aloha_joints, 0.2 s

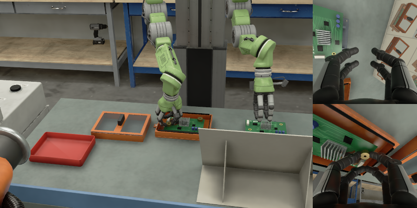R joints -20 13 51 20 44 -131 126, 484 -69 44, -30 -17 -94, 51 -86 -1, 15, tips 20 -15 146, 18 17 146, -18 5 142, -18 -5 142. L joints 13 -19 67 60 34 -106 -150, 556 308 136, 35 8 -93, 92 16 35, 28, tips 18 22 147, 18 -22 147, -18 -22 147, -18 22 147. Torso joints 815. Base. Camera 1821 212 917, -84 -20 -50, -21 98 -5
[0.230, -0.326, 1.173, 1.053, 0.595, -1.859, -2.611, 0.23, 0.018, 0.022, 0.147, 0.018, -0.022, 0.147, -0.018, -0.022, 0.147, -0.018, 0.022, 0.147, -0.342, 0.232, 0.888, 0.353, 0.770, -2.286, 2.207, 0.12, 0.020, -0.015, 0.146, 0.018, 0.017, 0.146, -0.018, 0.005, 0.142, -0.018, -0.005, 0.142, 0.815, 0.000, 0.000, 0.000]

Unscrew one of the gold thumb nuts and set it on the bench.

[0.230, -0.331, 1.175, 1.057, 0.595, -1.860, -2.610, 0.22, 0.018, 0.022, 0.147, 0.018, -0.021, 0.147, -0.018, -0.023, 0.147, -0.018, 0.023, 0.147, -0.347, 0.216, 0.887, 0.383, 0.767, -2.297, 2.191, 0.00, 0.019, 0.009, 0.134, 0.018, -0.018, 0.127, -0.018, -0.016, 0.129, -0.018, 0.016, 0.129, 0.815, 0.000, 0.000, 0.000]
